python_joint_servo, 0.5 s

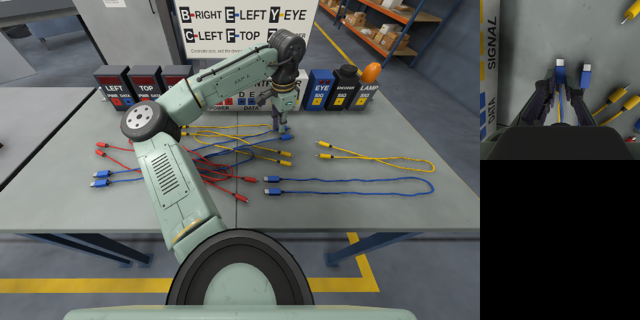R joints -38 95 73 103 -100 -98 7, 706 -141 24, 4 -13 -99, -96 -27 0, 16. Torso joints 566. Base. Head 0 52. Camera 231 0 429, 62 0 -78, 0 -100 0
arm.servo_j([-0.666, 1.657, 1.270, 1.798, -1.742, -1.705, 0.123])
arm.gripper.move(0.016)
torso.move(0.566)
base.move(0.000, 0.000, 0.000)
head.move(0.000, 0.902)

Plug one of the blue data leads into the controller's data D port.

arm.servo_j([-0.655, 1.679, 1.236, 1.775, -1.775, -1.738, 0.120])
arm.gripper.move(0.000)
